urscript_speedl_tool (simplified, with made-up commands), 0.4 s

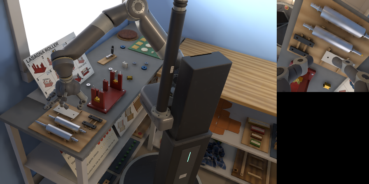R -260 869 965, 6 99 9, -100 5 3, 42, tips 0 -34 176, 30 124 157, 0 32 178, -30 124 157. Base. Camera 1870, 5 62 79, 100 -8 0

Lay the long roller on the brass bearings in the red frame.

speedl(in_tool([0.129, 0.101, 0.066, 0.05, -0.05, -1.79]), a=5)
rq_move(184)
set_thumb([0.000, 0.000, 0.000])
set_index([0.000, 0.000, 0.000])
set_middle([0.000, 0.000, 0.000])
set_ring([0.000, 0.000, 0.000])
set_base([0.000, 0.000, 0.000])
